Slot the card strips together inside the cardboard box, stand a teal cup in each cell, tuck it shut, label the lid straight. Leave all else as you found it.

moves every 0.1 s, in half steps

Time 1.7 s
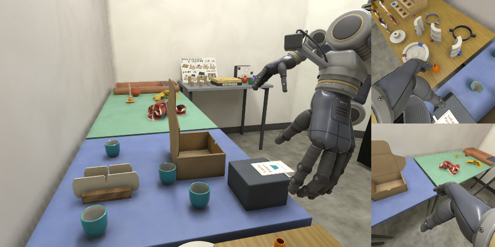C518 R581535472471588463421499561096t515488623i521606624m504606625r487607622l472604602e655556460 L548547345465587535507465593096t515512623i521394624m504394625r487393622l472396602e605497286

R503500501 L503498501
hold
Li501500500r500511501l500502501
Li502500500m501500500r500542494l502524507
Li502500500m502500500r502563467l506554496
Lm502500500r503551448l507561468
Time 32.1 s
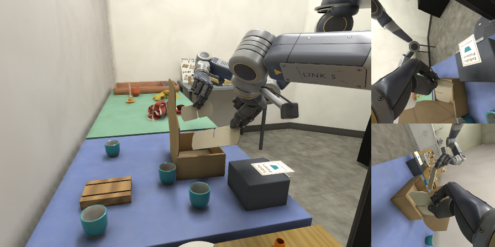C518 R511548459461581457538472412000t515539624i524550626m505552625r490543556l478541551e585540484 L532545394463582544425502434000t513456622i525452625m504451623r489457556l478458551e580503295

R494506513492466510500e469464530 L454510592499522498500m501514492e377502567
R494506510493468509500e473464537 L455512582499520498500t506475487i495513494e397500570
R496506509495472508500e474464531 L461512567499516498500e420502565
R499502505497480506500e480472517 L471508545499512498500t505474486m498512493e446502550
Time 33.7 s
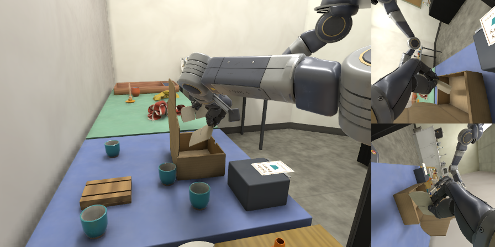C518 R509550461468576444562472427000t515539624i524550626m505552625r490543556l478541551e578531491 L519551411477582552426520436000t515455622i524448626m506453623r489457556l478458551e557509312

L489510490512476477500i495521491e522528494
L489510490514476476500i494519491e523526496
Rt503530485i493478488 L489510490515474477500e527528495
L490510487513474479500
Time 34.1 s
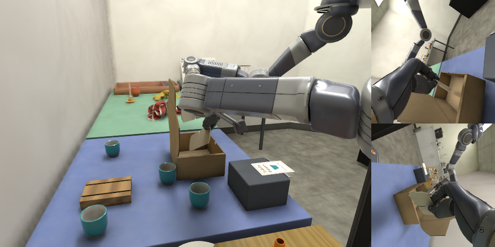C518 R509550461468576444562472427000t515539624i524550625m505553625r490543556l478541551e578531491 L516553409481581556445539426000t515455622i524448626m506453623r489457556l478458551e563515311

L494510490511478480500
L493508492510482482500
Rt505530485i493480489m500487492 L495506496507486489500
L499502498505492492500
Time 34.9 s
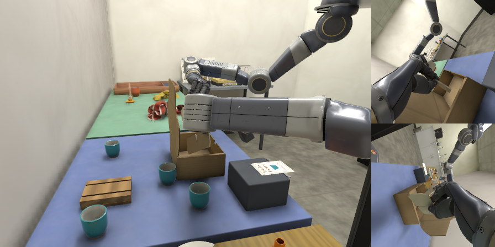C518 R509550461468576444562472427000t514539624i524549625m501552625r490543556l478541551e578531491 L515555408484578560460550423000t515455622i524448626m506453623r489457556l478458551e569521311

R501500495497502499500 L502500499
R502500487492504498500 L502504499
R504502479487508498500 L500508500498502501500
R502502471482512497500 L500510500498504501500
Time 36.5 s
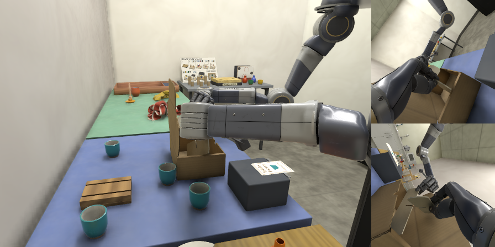C518 R509554431453549427535434434000t512539624i522548625m504553625r490543556l478541551e594548474 L514560407484579559457549424000t515455622i524448626m506453623r489457556l478458551e568522312

R504504495
hold
hold
Rt510532485
Rt510530486i495482490m501487493
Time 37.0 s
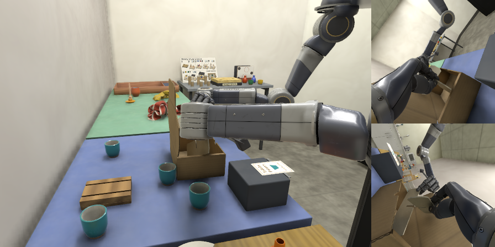C518 R509555431453549427535434434000t512538624i522548625m504553625r490543556l478541551e595548474 L514560407484579559457549424000t515455622i524448626m506453623r489457556l478458551e568522312

R502500499t510526489i496484492m502489495
R502502499t509524490i496485492m503491495
R502504496t507523491i496485493m503493497
R504506495t506521492i496486493m500495498
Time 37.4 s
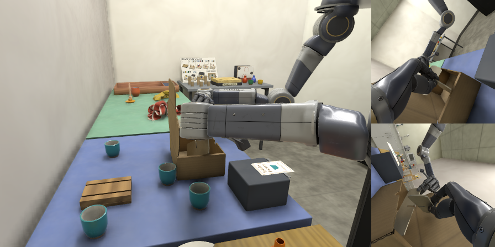C518 R509556430453549427535434434000t515538624i523549625m507552625r490543556l478541551e595548474 L514560407484579559457549424000t515455622i524448626m506453623r489457556l478458551e568522312

R504506495t506520492m499496498
R503504498t506519493i497487494 Lt505473486i494520491
hold
Rt506518493
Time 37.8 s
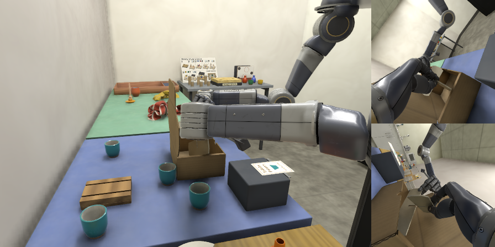C518 R509557430453549427535434434000t515538624i523549625m507553625r490543556l478541551e595548473 L514560407484579559457549424000t515455622i524448626m506453623r489457556l478458551e568522312

hold
Rt506517494
Ri497488495
R502500499500502500500
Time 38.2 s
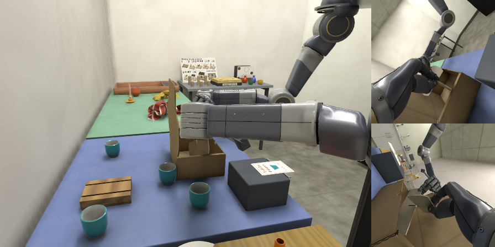C518 R509557430453549427535434434000t515538624i522550625m507553625r490543556l478541551e595548473 L514560407484579559457549424000t515455622i524448626m506453623r489457556l478458551e568522312

R502504496501504497500
R504508495501506497500
R505510492502508499500
R507510491503508498500
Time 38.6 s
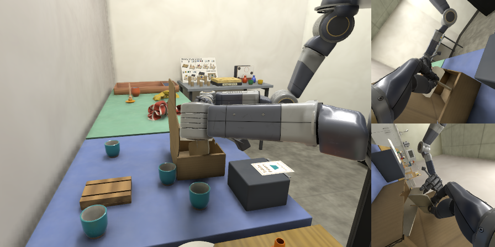C518 R509559428450551430530434431000t515538624i521550625m507553625r490543556l478541551e598550472 L514560407484579559457549424000t515455622i524448626m506453623r489457556l478458551e568522312

R507510491502508496500
R505508492502506496500
R504506495501504497500
hold
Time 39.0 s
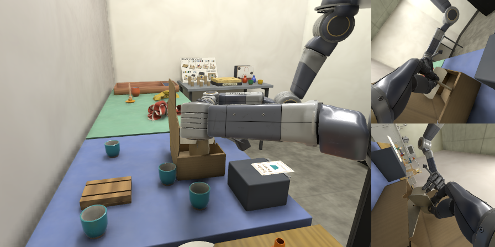C518 R510560427449553432526434429000t515538624i521550625m507553625r490543556l478541551e601551471 L514560407484579559457549424000t515455622i524448626m506453623r489457556l478458551e568522312

hold
hold
R502502499
R502506496
R503510494501498497500
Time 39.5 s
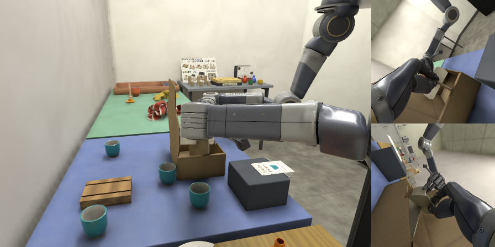C518 R510561427449553432526434429000t515538624i521550625m507553625r490543556l478541551e601551471 L514560407484579559457549424000t515455623i524448626m506453623r489457556l478458551e568522312

R504514491i499489495
R504514491501498497500
R504514491500498496500
R503512494
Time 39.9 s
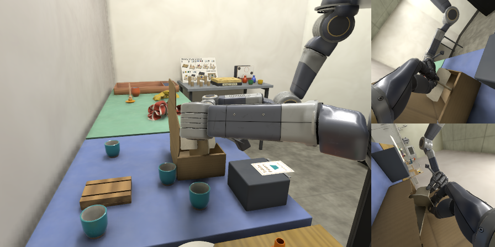C518 R510564425451554432525434429000t515538624i522550625m507553625r490543556l478541551e600551471 L514560407484579559457549424000t515455623i524448626m506453623r489457556l478458551e568522312

R502508496
hold
hold
Lt503485494i497510496m499506497
L501500502t501500500i500499500m500501500
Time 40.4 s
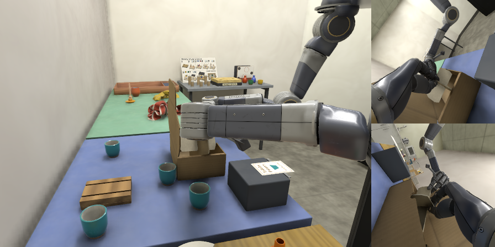C518 R510565424451554431525434430000t515538624i522550625m507553625r490543556l478541551e600551471 L514560407484579559457549424000t515456623i525448626m506452624r489457556l478458551e568522312

Lt500501500i500498500m500499500
L503498501t500503500i500498500m500497499
L504496500t499503500i500497500m500496499
L504492495t500509500i499491499m500491500r500501502l500501501
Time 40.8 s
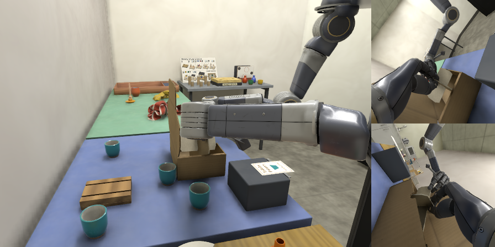C518 R510565424452554431525433430000t515538624i522550625m507553625r490543556l478541551e600551471 L514559407484579559457549424000t515459623i525444626m506448623r489457556l478458551e568522312

R502502499502500499500 L507482489t500520501i499483499m500486501r501503503l500500503
L509474481t500521501i499484499m500482502r500502506l500501503
R500498504 L506476462497496499500t500512501m500486502r500501504l501502506
R499494510503500501500 L500480444495490499500e526482469
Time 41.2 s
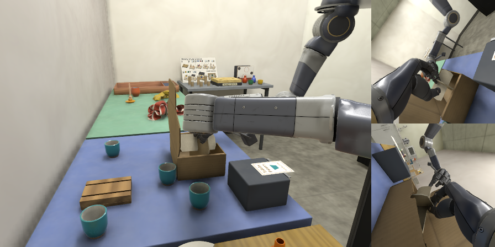C518 R510565425452555432525434429000t515538624i523550625m507553625r490543556l478541551e600551471 L515555401483580558459548422035t515479624i524428625m506430625r490460561l478460556e571520308

R496488514505502501500 L494484431493484500500r500500502l500500503e534476464
R496486516511504503500 L490488424490480499500r500500502l501500502e542476464
R496492514521506504500 L482492418488474500500i500501500r500500502e541476467
R500498507528506504500 L473498418486470499500r500500502l501500501e536476470
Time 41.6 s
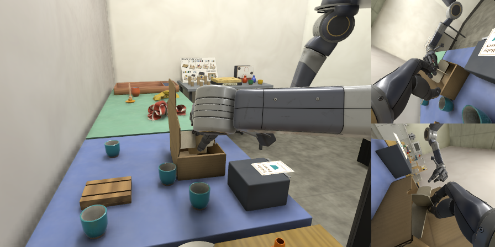C518 R509564427449560438524441423000t515538624i523550625m507553625r490543556l478541551e600551472 L512553385476583550471543414036t515478624i524427625m506428626r490460563l479461559e580515300

R501504497533508504500 L463504425486470499500r500500502l500500501e522476478
R503510489535510505500 L451510432486470499500r500500502
R504514484538510506500 L438516439484470500500
R504516484535508505500 L429518447484468500500
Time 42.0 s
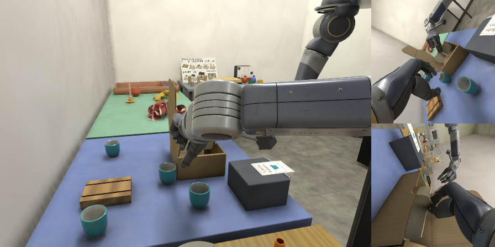C518 R509567426443573463519468407000t515538624i523550625m507553625r490543556l478541551e603552471 L499556367466589531495531405035t515478624i524428625m506428626r490460566l478461560e582511297

R504518484533508504500i498490496m499494497 L422522458484468500500e464478505
R505520485528506504500 L415526466484470500500e453476511
R505518492518504503500 L411528471484470500500e447482520
R503516498 L410528477486468499500e441484526
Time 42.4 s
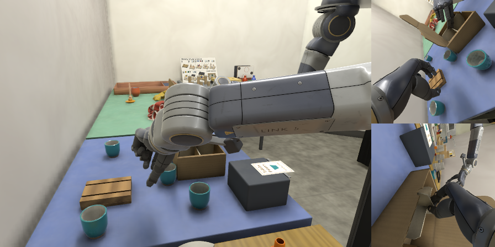C518 R509571424440577478516485402000t516539624i523551626m506553625r490543556l478541551e605553470 L479562359462592512518520404035t515478624i524428625m506428626r490460566l478461560e573507300

R503510501503500501500 L412528480484468500500e439484531
R503506501 L415526485484470500500e438484536
L421524488487474501500e438486541
L428524491489478502500
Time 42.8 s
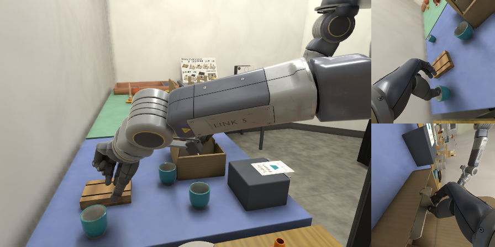C518 R509572424440577479516486402000t515539624i523551626m506553625r490543556l478541551e606553470 L461568354462592495538510408035t515478624i524428625m506428626r490460566l478461560e560503307

L440520493492482502500
L455514494494488501500
L476506498
hold
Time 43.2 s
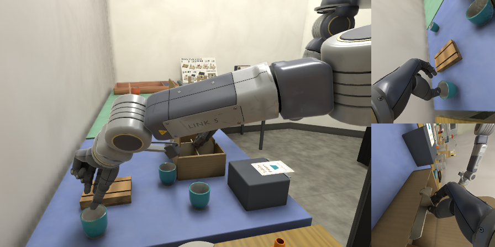C518 R509572424440577479516486402000t515539624i523551626m506553625r490543556l478541551e606553470 L452571353462592489544507411035t515478624i524428625m506428626r490460566l478461560e553504315

hold
hold
R501502502t503512496i498492497m499496498 L501504502t500496500i500504500m500505500
Rt501504499i500497499m500498499 L501510502t500495500m500506500
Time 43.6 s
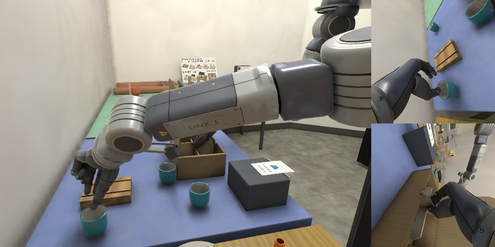C518 R509573424440577479516486402000t515538624i523551626m506553625r490543556l478541551e606553470 L452572353462592489544507411031t515476624i524430625m506431626r490460566l478461560e552504315

Rt500499500i500501500m500501500 L499516503i500504500m500506500
R503500501t501498500i500502500m500502500 L498520501t500496500i500504500m500506500
R503498501t501497500i499504500m500504500 L498522501t500496500i500504500m500506500
R503494501t501496500i500506501m500504500 L498522501t500496500i500504500m500506499
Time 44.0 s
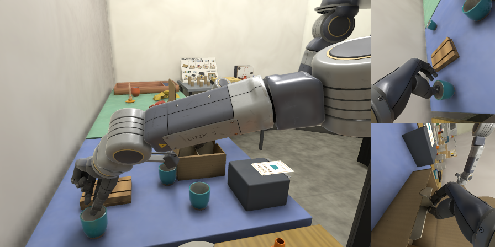C518 R509572424440577479516486402004t514536624i523553626m506556625r490543556l478541551e606553470 L451577353462592489544507411020t515471624i524435625m506438626r490460566l478461560e552508317

R501484502t501493500i501514501m500506500r500498503l500500503 L501516502t500496500i500505500m500506499
R501472502t500496500i501508499r500497504l500499503 L503510501t500496500i500505500m500505500
R500466504503500501500t500499500i500504499r500499505l501498506 L503504501t500496500i500505500m500504500
R497468506510496501500i500499499r500499503l500499503 Lt499496500i500505500m500505500
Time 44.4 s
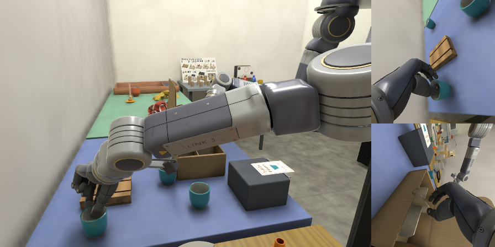C518 R509567424440577480517488402015t515531624i523562625m506561625r490541561l478540555e604553470 L451579353462592489544507411009t516467624i524441625m506444625r490460566l478461560e552510319

R493476511520494502500r500500502l500500502 Lt499496500i500505500m500505500
R490488515525492504500t500501500r500500502l500500502 L501498502t500495500i500505500m500504500
R492496514522492501500r500500502 Lt500495500i500505500
R494498510514494501500r500500502 Lt500499500i500503500
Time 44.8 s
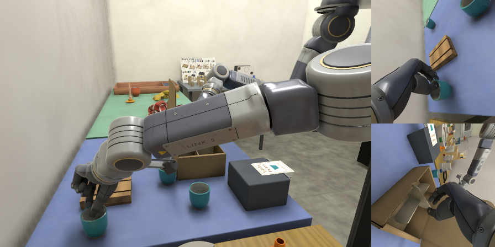C518 R507565427440579489522504403014t515532624i524562625m506561625r490540563l478540558e598550471 L451579353462592489544507411000t515462625i524447626m506448626r490460566l478461560e552510319

R499498505508498502500r500500502l501500502 Lt501494498i499502499m500504498r500500499l500500499
Rr500500502 Lt501488495i498504497m500507496r500500497l501500497
R503498501500500500500r500500502 Lt502483493i498506496m499508495
Lt501485494r500500497
